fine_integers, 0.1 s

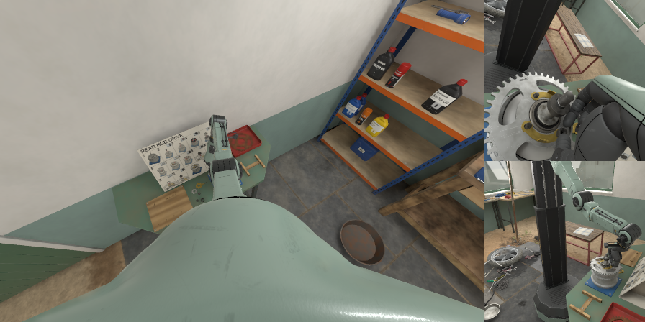R 608 106 144, 8 -3 -100, -91 41 -9, 4, tips 22 40 129, 24 73 130, 8 52 89, -13 48 79. Base. Head -3 58. Camera 99 -4 992, 53 -3 -85, -5 -100 0
60785,10634,14379,-16724,25955,-1126,388,2214,3957,12873,2398,7305,13042,798,5206,8938,-1323,4842,7950,0,0,0,-548,10132

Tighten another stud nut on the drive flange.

60768,10628,14365,-16558,26069,-1131,0,2210,4397,12875,2397,6784,13043,796,5210,8936,-1321,4843,7963,3,0,2,-544,10130
